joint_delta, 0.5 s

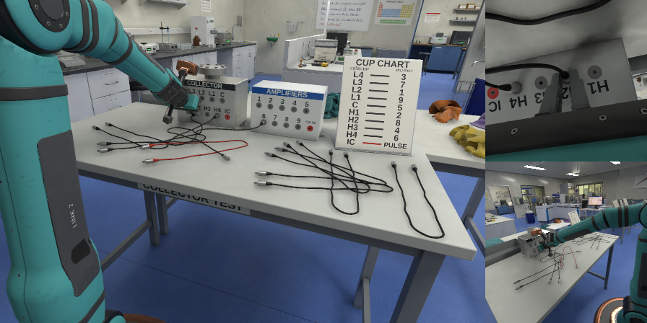R joints -12 0 115 -45 16 52, 795 107 53, 81 -3 -59, 3 100 0, 13. Camera -182 -386 364, 86 26 -43, 30 -95 3

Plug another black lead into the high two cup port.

R501504496497497503487
